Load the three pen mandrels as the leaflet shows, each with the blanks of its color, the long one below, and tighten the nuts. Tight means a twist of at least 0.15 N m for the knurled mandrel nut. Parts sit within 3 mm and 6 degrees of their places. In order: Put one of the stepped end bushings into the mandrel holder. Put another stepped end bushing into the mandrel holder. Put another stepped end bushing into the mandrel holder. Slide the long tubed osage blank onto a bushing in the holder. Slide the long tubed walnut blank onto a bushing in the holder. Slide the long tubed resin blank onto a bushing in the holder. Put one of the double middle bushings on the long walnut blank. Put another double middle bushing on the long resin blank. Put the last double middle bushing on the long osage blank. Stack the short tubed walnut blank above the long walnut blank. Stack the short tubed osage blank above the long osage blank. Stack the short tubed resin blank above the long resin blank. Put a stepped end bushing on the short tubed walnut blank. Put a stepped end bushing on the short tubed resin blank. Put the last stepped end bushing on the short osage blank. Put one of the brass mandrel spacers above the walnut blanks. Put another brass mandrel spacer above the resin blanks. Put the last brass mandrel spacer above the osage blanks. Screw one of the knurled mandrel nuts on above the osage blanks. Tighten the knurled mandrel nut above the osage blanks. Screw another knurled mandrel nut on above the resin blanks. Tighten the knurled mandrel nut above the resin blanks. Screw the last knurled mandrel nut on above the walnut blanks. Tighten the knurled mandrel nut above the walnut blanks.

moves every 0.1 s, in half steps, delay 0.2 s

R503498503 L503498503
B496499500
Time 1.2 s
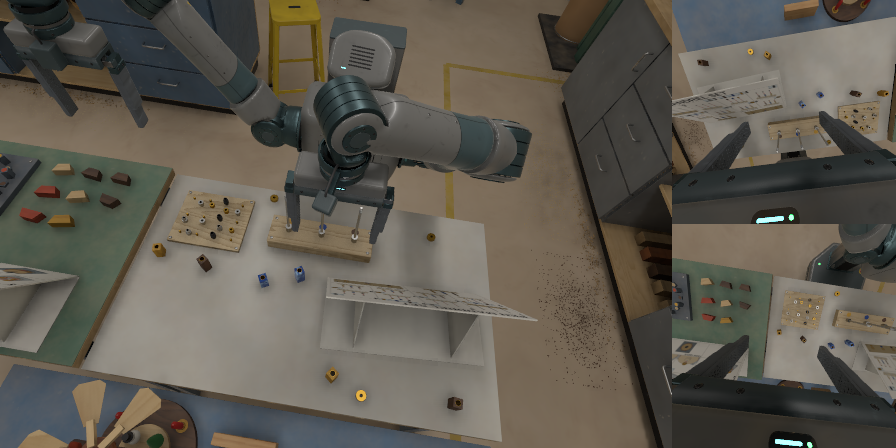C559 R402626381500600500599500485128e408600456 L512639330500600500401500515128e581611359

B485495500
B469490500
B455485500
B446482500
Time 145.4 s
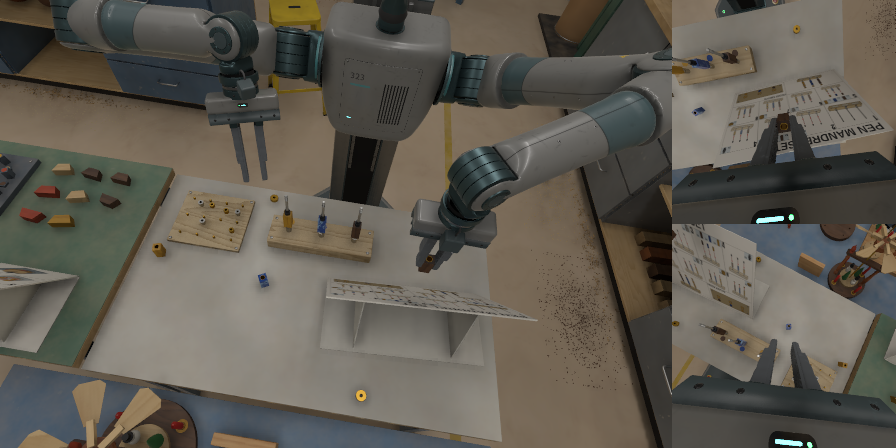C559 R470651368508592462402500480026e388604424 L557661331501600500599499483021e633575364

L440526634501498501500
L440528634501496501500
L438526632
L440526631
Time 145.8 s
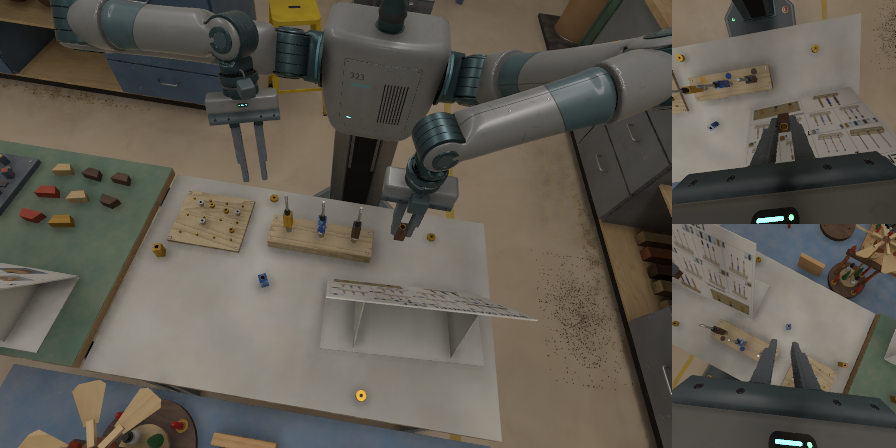C559 R470651368508592462402500480026e388604424 L546666355501600499599499485021e624569366

L441524627501498501500
L449522602501498501500
L459520566e434486507
L471516531e457498500
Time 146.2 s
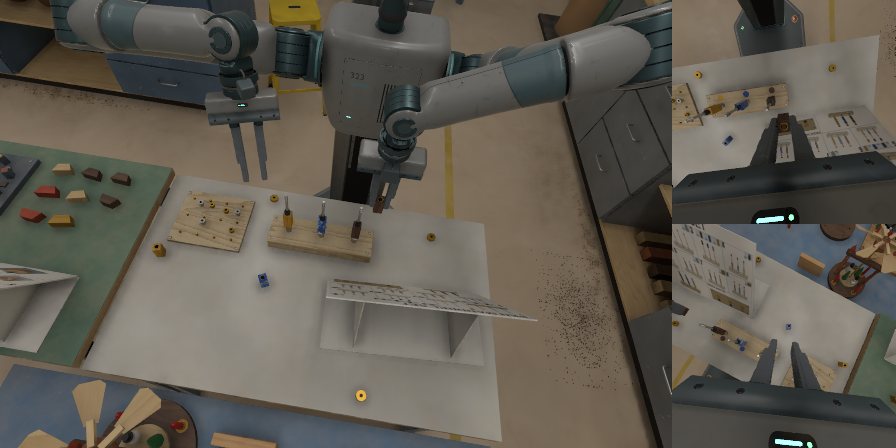C559 R470651368508592462402500480026e388604424 L536670374501600499599499486021e611563368

Le478502496
hold
hold
hold
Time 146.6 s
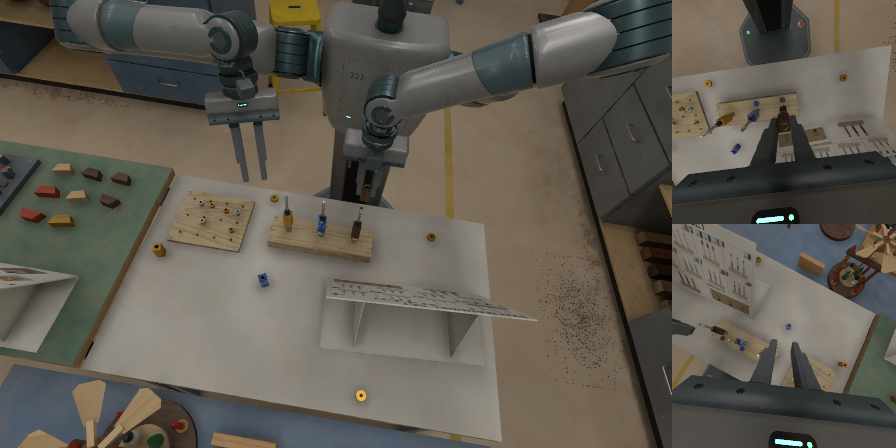C559 R470651368508592462402500480026e388604424 L532672378500600500599500486021e605562369

hold
hold
hold
hold
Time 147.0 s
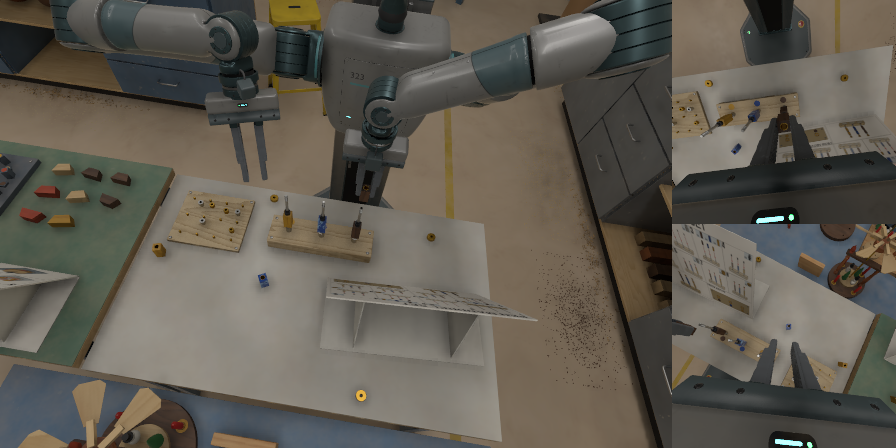C559 R470651368508592462402500480026e388604424 L532672378500600500599500486021e605562369

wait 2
L501500489
L499502477
L496504469
L496506471
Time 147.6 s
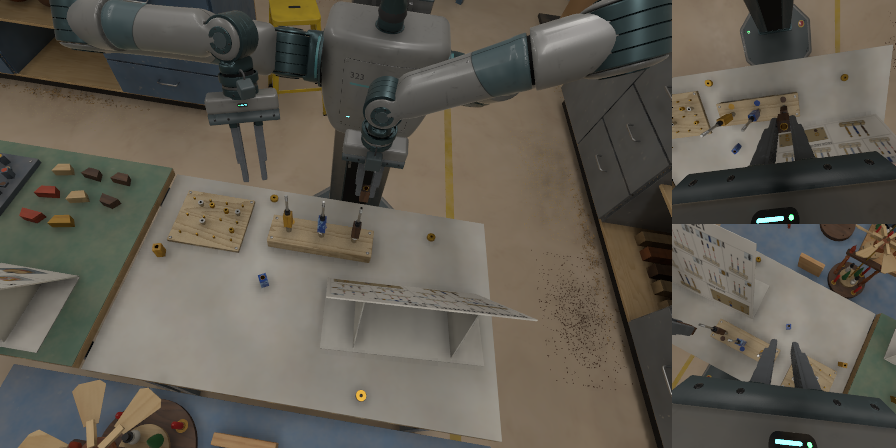C559 R470651368508592462402500480026e388604424 L532672376500600500599500487021e605563368

L497508481
L501510492
L501510499
L503510503
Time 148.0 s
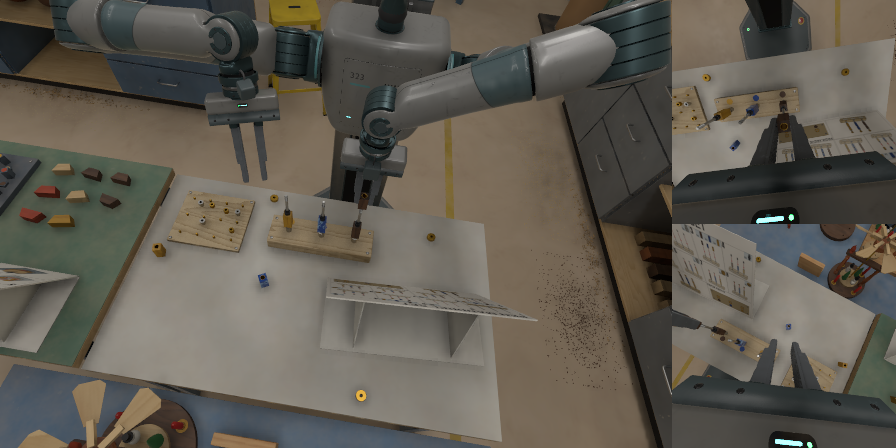C559 R470651368508592462402500480026e388604424 L531674372500600500599500486021e605565366

L503510503
L503516503
L503534500
L503554500
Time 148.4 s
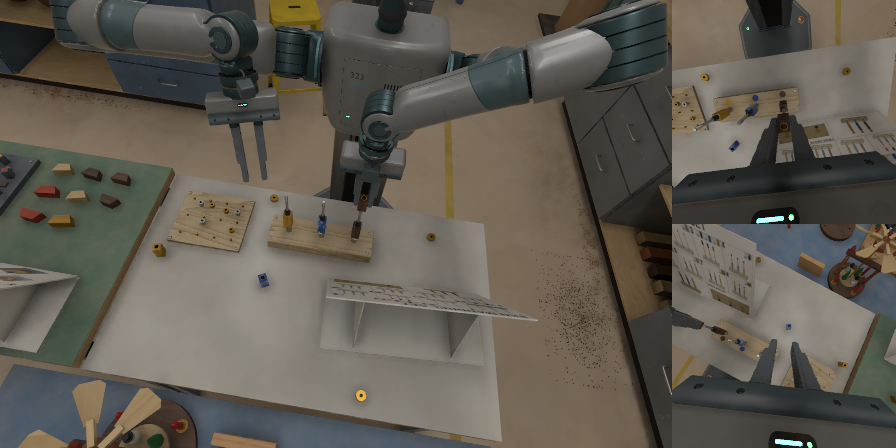C559 R470651368508592462402500480026e388604424 L531676372500600500599500487021e604565365

L501570501
L503576503
L503564503
L503546503
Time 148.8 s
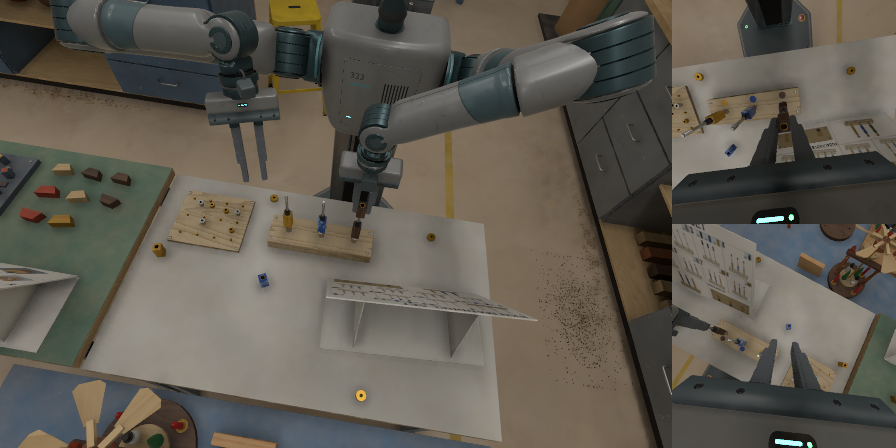C559 R470651368508592462402500480026e388604424 L531687372500600500599500487021e600569362

L503530503
L503522503
L504514502e489506496
L501508501e492502499
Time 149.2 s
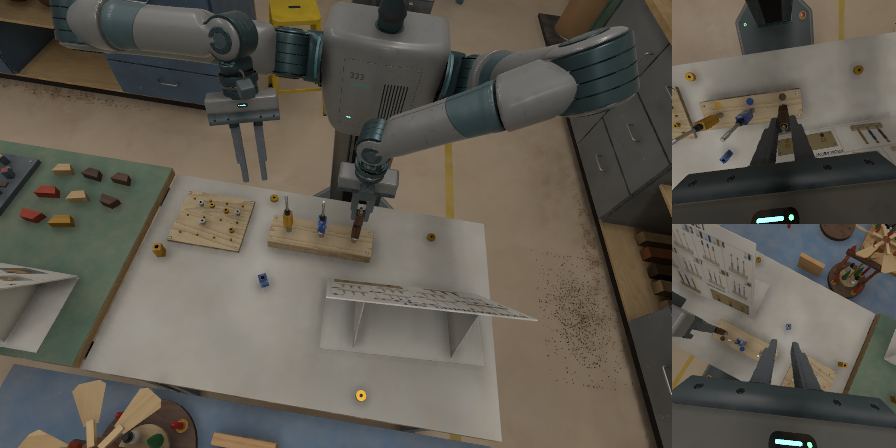C559 R470651368508592462402500480026e388604424 L531692372500600500599500486021e597572360

hold
hold
hold
L503502500500500500515
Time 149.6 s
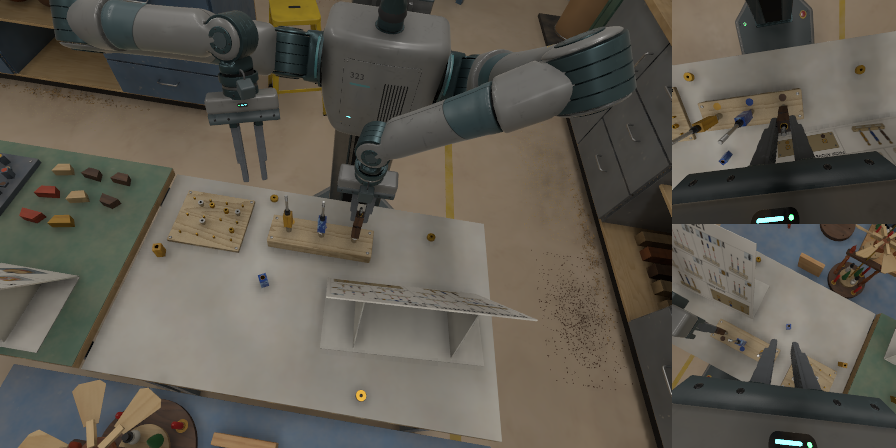C559 R470651368508592462402500480026e388604424 L531693372500600500599500486021e596572360

hold
hold
hold
L504496507
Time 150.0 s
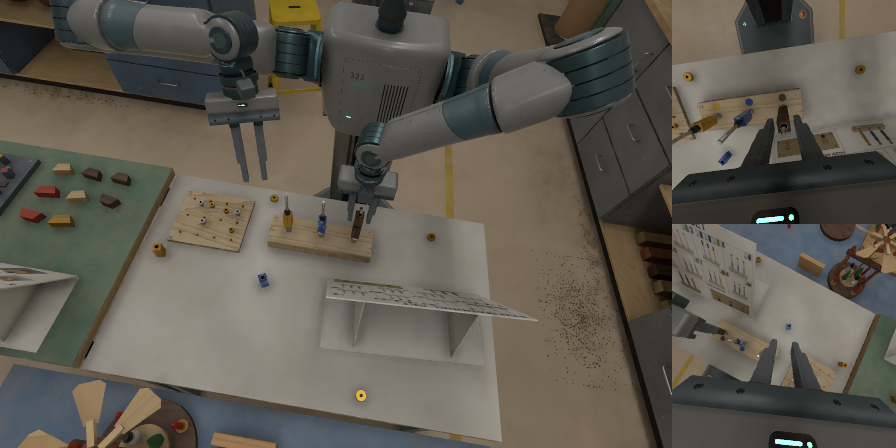C559 R470651368508592462402500480026e388604424 L531693372500600500599500486036e596572360

L505484527
L511470549
L528448558
L548432551
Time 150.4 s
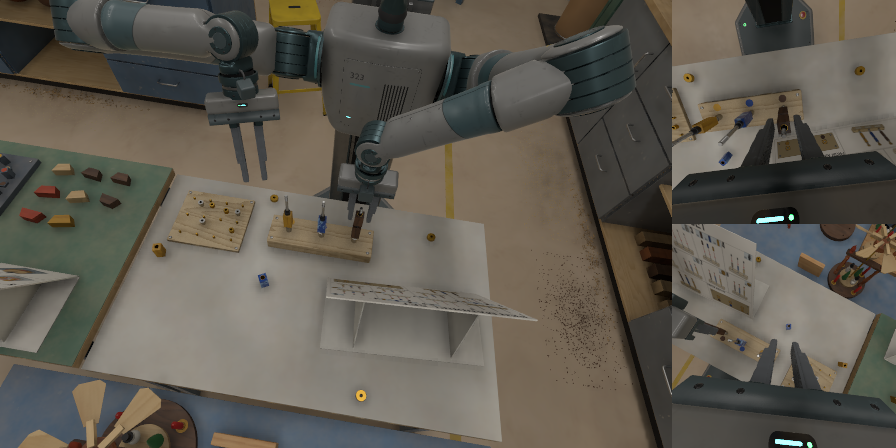C559 R470651368508592462402500480026e388604424 L531692375500600500599500487036e596570361

L573420513
L591414476
L601414445
L605414431
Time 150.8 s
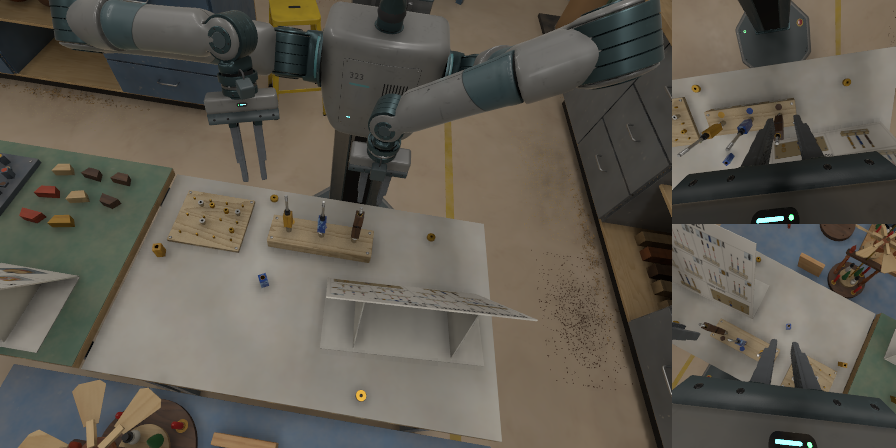C559 R470651368508592462402500480026e388604424 L540680379500600500599500486036e609564367

L605414428e654514535
L605412428e642516543
L605412428
L606412427
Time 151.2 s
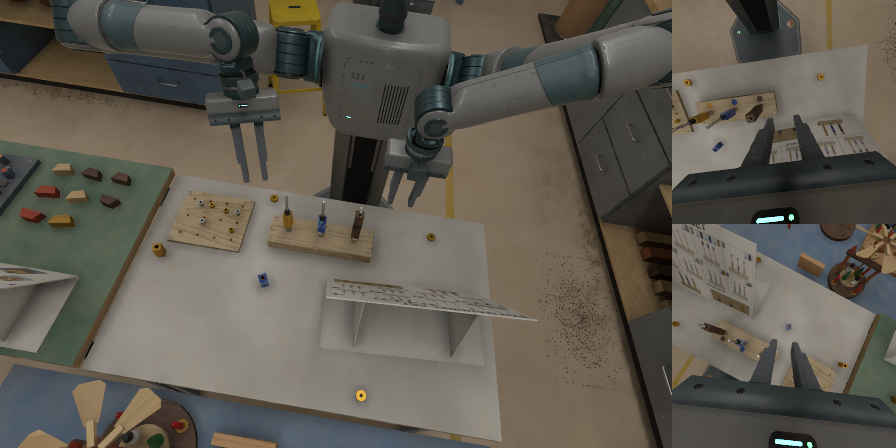C559 R470651368508592462402500480026e388604424 L559665367499600500599501486036e635566373

L606414427
L608414426
L606414427e580524542
L606412427e566520538
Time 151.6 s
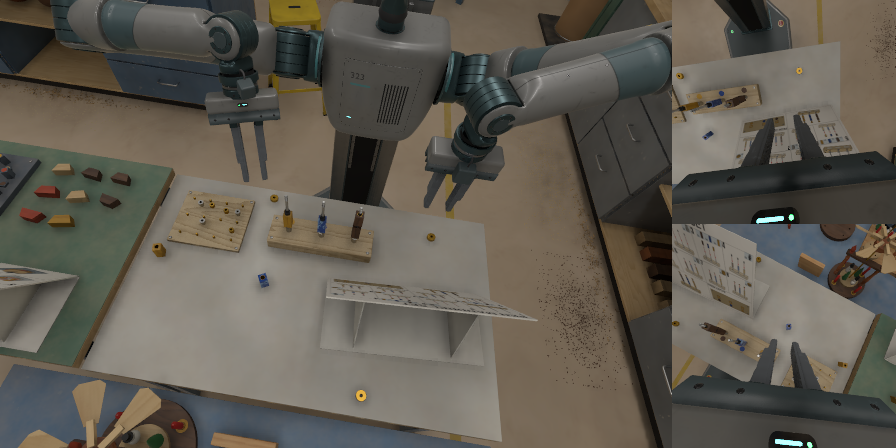C559 R471651368508592462402500480026e388605424 L575651355499600500599501486036e654571380

L606412427e555518534
L605412426e545516527
L605412426
L605412426
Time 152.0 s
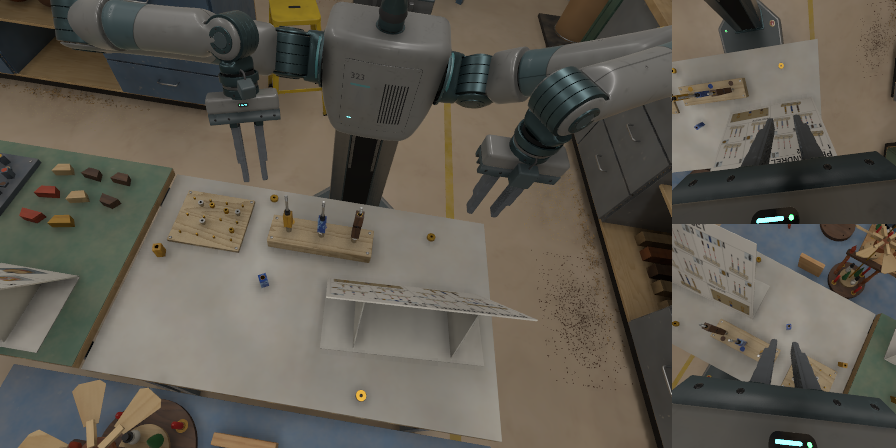C559 R471651368508592462402500480026e388605424 L592638344499600501599501486036e665574386

L605414428
L598418432
L581432444
L562448458e494494500
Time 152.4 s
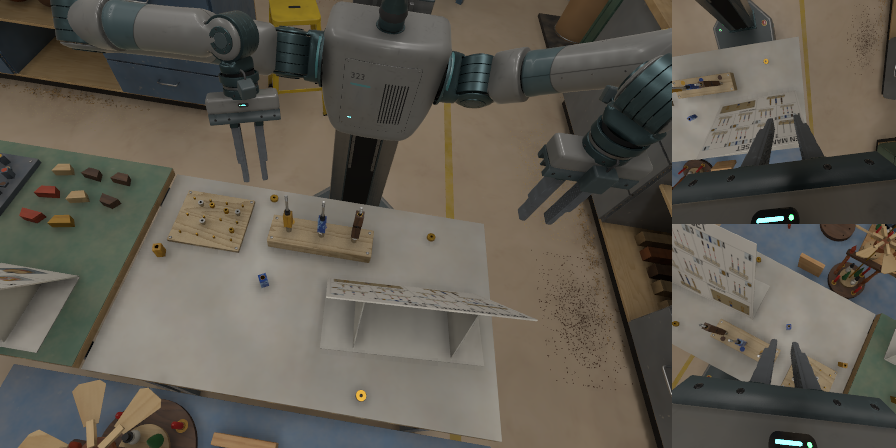C559 R471651368508592462402500480026e388604424 L608624332499600501599501486036e669576388

L538468474
hold
hold
hold
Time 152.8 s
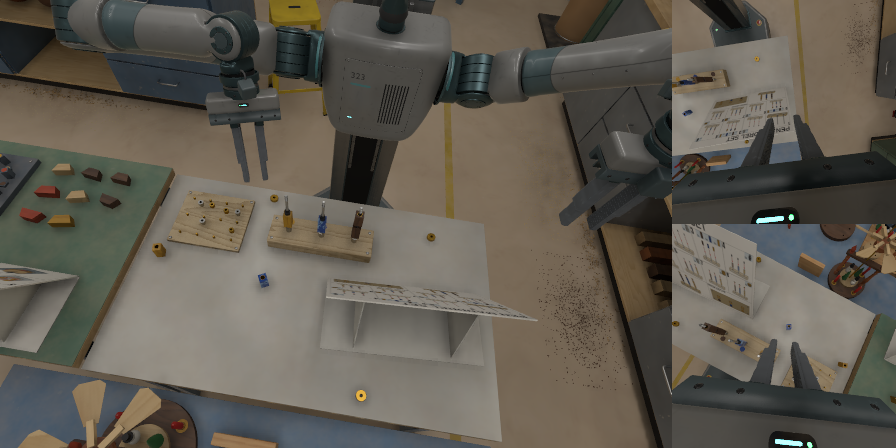C559 R471651368508592462402500480026e388604424 L614619328500600501599500486036e669576389

L501498501
hold
B498497500
B492488500
B484476500
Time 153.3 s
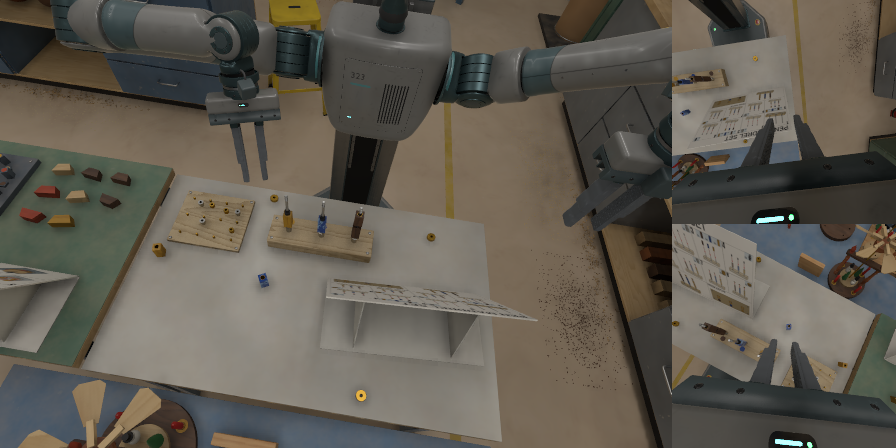C559 R470651368508592462402500480026e388604425 L614620328500600500599500486036e668575389

B475464500
B469455500
B466449500
B466449500
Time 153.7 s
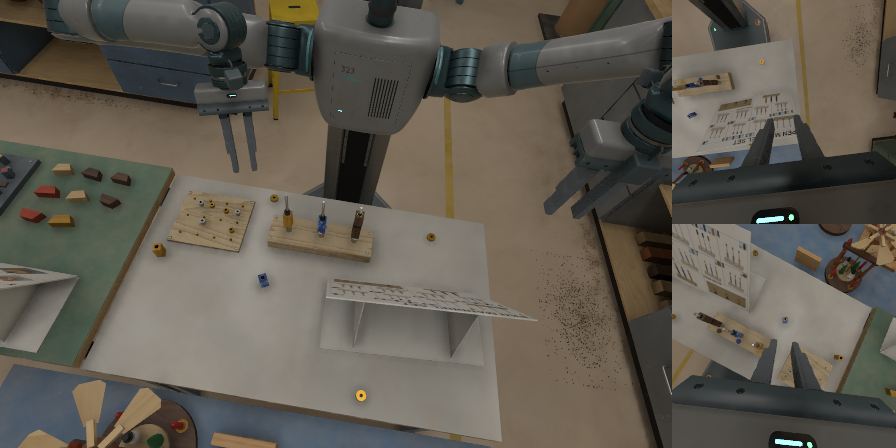C559 R459651379507592462402499480026e376605436 L603619338500600500599500486036e657575400

B468453500
B473460500
B480470500
B489483500
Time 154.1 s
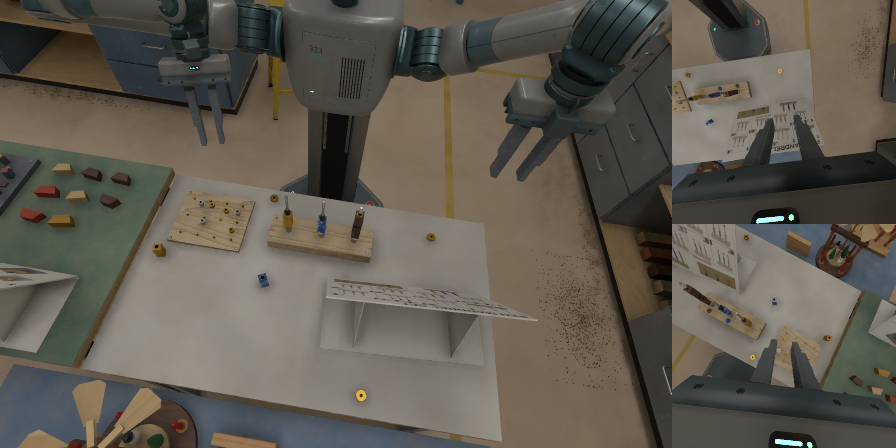C559 R439651396508592461402500480026e359604451 L583619356501600500599499486036e639575415

hold
hold
hold
hold
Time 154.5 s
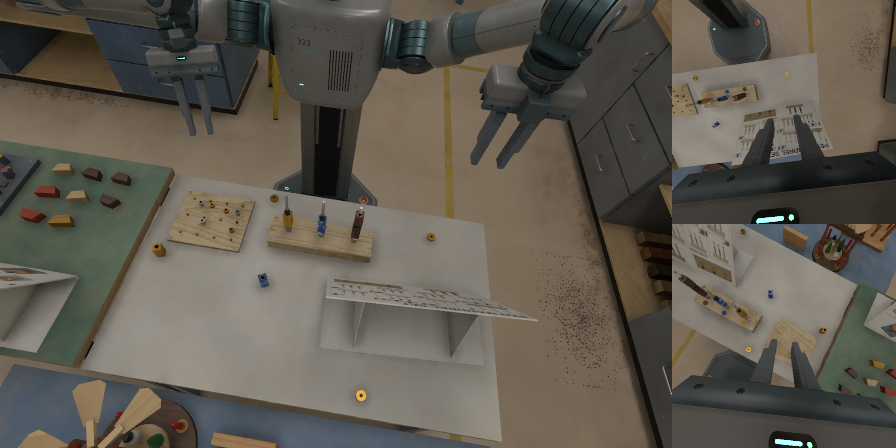C559 R438651397508592462402500480026e355604454 L582620357500600500599500487036e635576419

hold
hold
hold
hold
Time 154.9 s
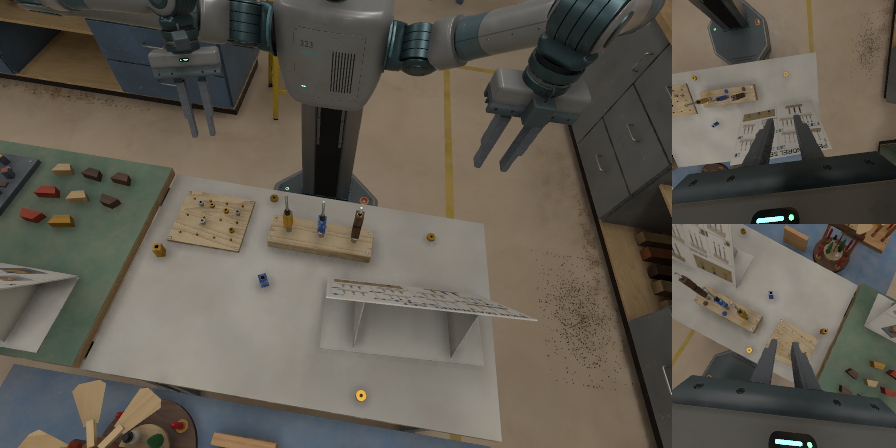C559 R437651398508592462402500480026e355604454 L581619358500600500599500486036e636575419

hold
hold
hold
hold
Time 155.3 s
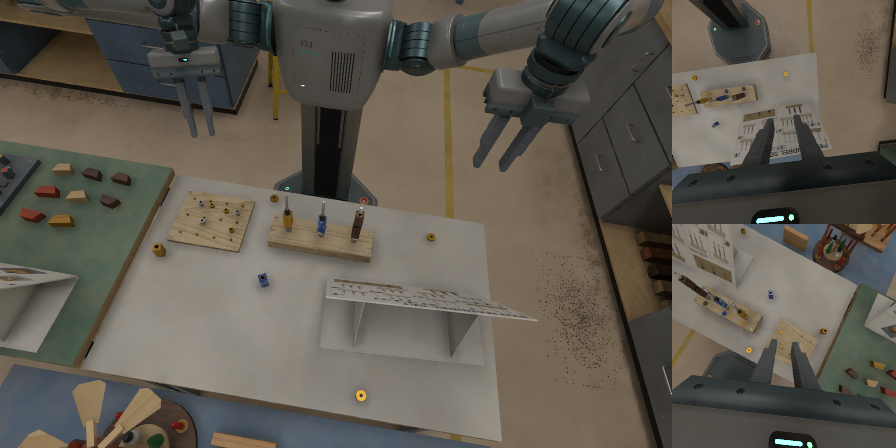C559 R438651398508592462402500480026e355604454 L581620357500600500599500486036e635575419

R500502503 L500500503
R501508501e500512497 L501510501e496510496
R501520501e500524497 L501522501e496522496
R500534503e500538497 L500536503e496538496
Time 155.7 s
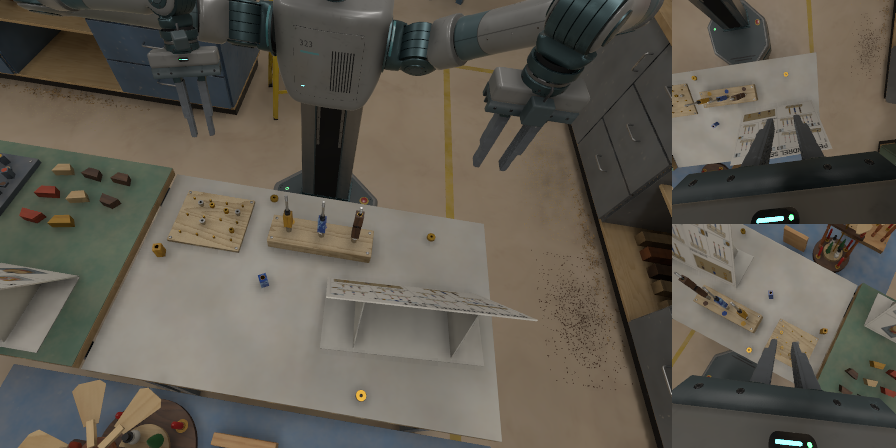C559 R438651398508592462402500480026e355605454 L581620358500600500599500486036e635576419

R500548503e500550497 L500546503e499548496
R500560503e499558499 L500560503e500556494
R500564503e499560499 L500562503e502560496
R501560501e500560497 L500560503e499558496
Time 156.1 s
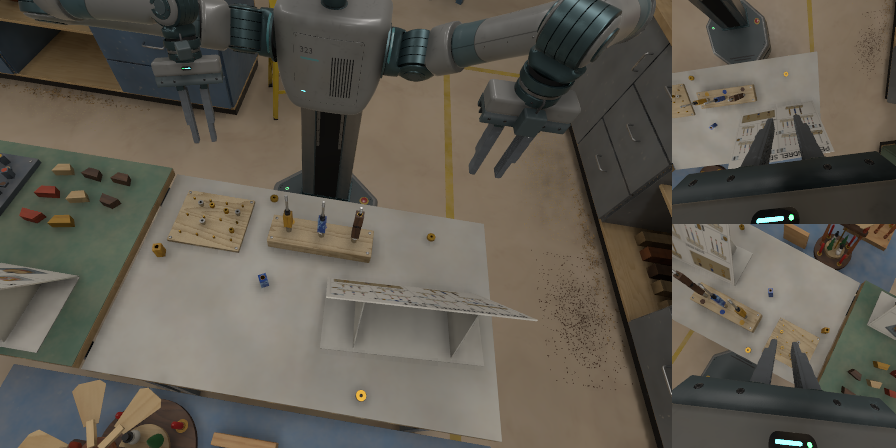C559 R438660398508592462402500480026e355611454 L581628358500600500599500486036e636582419

R501560501e500560497 L500558503e499558496
R500554503e500558497 L500554503e497556497
R500556503e500558497 L501554501e497556497
R500552503e501556499 L501552501e497556497
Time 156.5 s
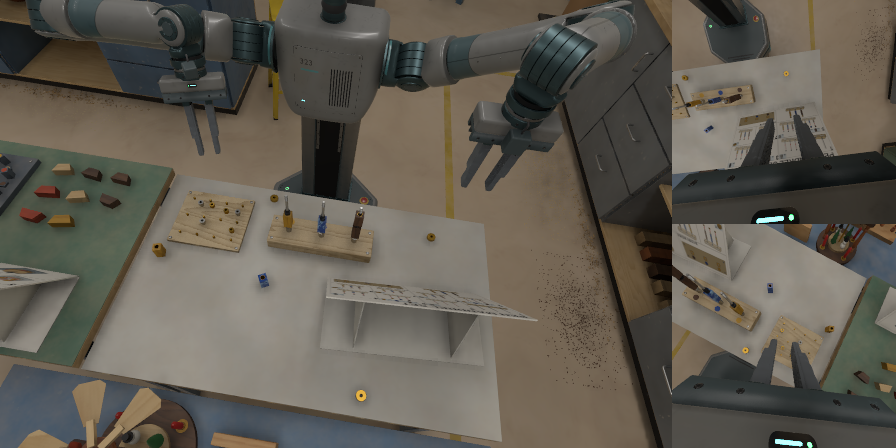C559 R438668398508592462402500480026e355621454 L581637358500600500599500486036e636592418

R500554503e501558499 L501554501e497556497
R500554503e501558499 L500554503e497558497
R500556503e500560497 L500556503e497558497
R501556501e500558497 L500556503e497558497
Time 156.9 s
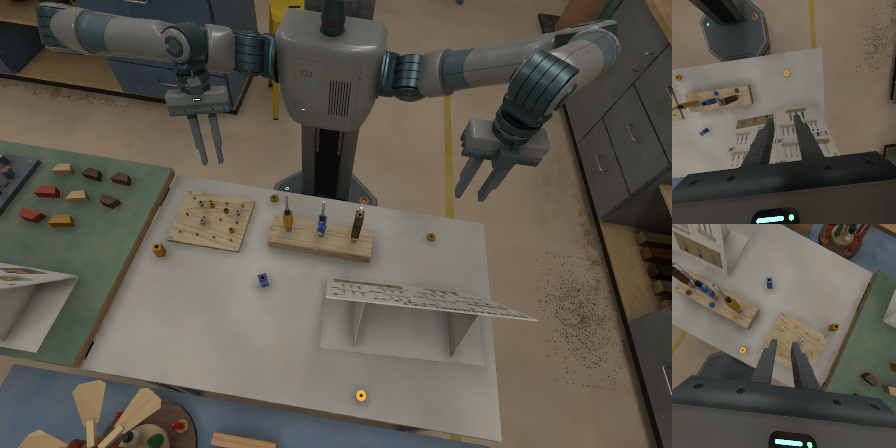C559 R438678398508592462402500480026e355630454 L581647357500600500599500486036e636601418

R500556500e500558497 L500556503e497558497
R500554500e501558499 L500554503e497558497
R500556503e500560497 L500556503e497560497
R500556503e501560499 L500556503e497558497
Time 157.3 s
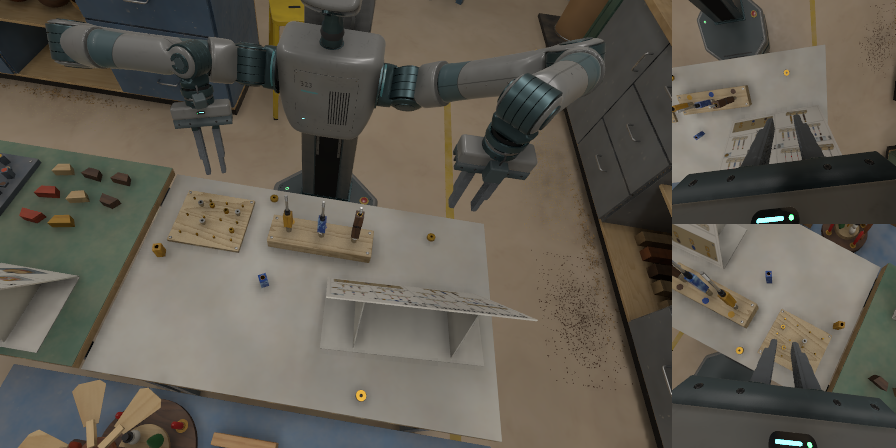C559 R438687398508592462402500480026e355639454 L581656358500600500599500486036e636610418

R500558503e500560497 L501558501e497558497
R500554503e501558499 L501554501e497556497
R501550501e501554499 L501550501e496554498
R501540501e503550500 L500540503e493550498
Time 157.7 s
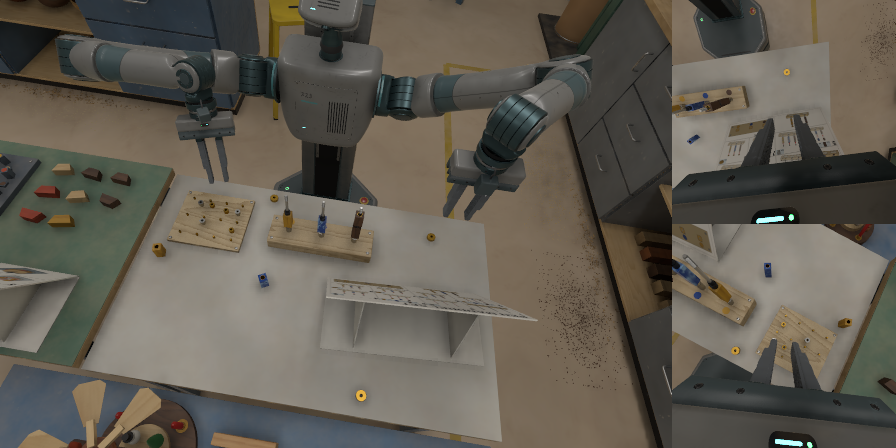C559 R438695398508592462402500480026e355648454 L581664358500600500599500486036e636619419

R501528501e501536499 L500528503e493538498
hold
L500504503
hold
